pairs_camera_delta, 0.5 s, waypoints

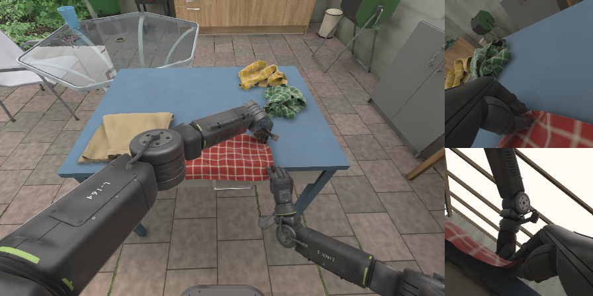R 159 73 652, -17 -63 76, -3 -76 -64, 0, tips 11 33 106, 20 41 105, 2 42 108, -10 40 102, -24 40 92. L 153 -31 730, 0 64 77, -59 62 -52, 0, tips 14 -32 106, 20 -44 106, 3 -43 106, -11 -38 102, -23 -40 92. Base. Head 0 50. Camera 1344, 0 -64 -77

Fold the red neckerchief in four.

R: position x=-8 y=-25 z=-32 rotation rx=-8.8 ry=-0.7 rz=-3.6 thumb thumb_x=+3 thumb_y=+20 thumb_z=-8 index index_x=-3 index_y=-10 index_z=-3 middle middle_x=+2 middle_y=-9 middle_z=-4 ring ring_x=+0 ring_y=-1 ring_z=+0 little little_x=+0 little_y=+1 little_z=+0 | L: position x=-11 y=-27 z=-31 thumb thumb_x=+1 thumb_y=-20 thumb_z=-7 index index_x=-3 index_y=+12 index_z=-4 middle middle_x=+0 middle_y=+6 middle_z=-3 ring ring_x=+0 ring_y=+0 ring_z=+0 little little_x=+0 little_y=-1 little_z=+0 | base forward=+0 left=+0 turn_left=+0.0 | head pan=+0.0 tilt=-0.1
